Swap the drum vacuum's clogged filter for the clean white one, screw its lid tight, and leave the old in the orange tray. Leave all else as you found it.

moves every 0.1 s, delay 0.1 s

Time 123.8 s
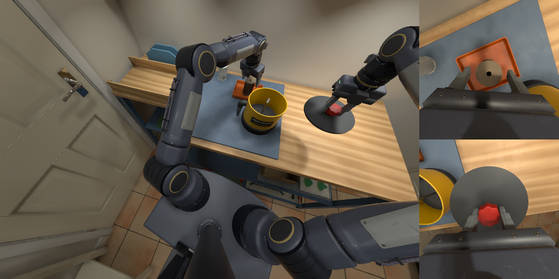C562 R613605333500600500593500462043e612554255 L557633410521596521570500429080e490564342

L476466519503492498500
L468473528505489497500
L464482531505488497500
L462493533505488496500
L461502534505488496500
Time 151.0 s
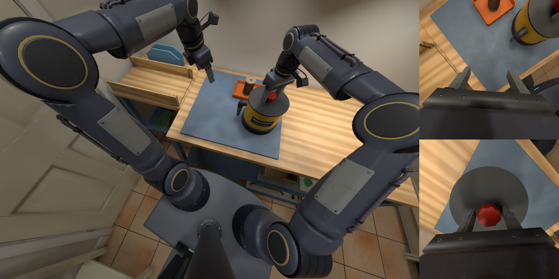C562 R565615359500600499414499449058e582551283 L497595372525595516554500416080e444532295

R500500498500444500500
R500500498500443500500
R501500499500444500500
R500499499500443501500
R500499499501443501500e511509503
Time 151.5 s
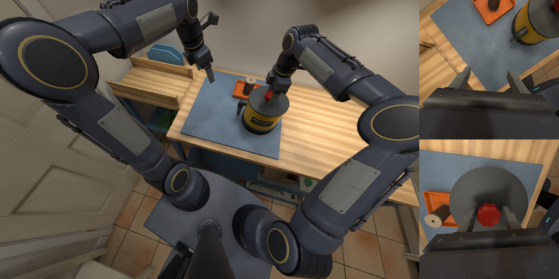C562 R565615359501600499500499400058e586554284 L497595372525595516554500416080e444532295

R500499499501443500500
R501500498500444500500
R500499499500442500500
R500499499500443500500
R500499499500444500500
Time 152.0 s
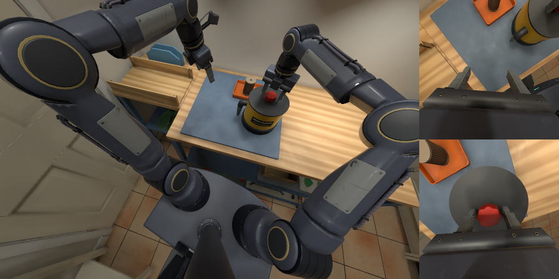C562 R565615359500600500586500448058e591558285 L497595372525595516554500416080e444532295

R500500498500454500500
R500500499500467500500
R500499499500482500500
hold
hold
